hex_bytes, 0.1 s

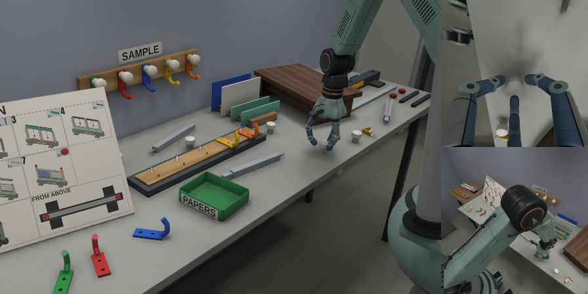R 338 625 1234, 0 100 -1, -30 1 96, 41, tips 0 -27 147, 25 15 147, -26 15 147. Base. Camera 662, 2 47 88, 100 -4 0

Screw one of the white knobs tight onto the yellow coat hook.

800800800800800800CA98008158007F27F67FF80E7F87FF800800800
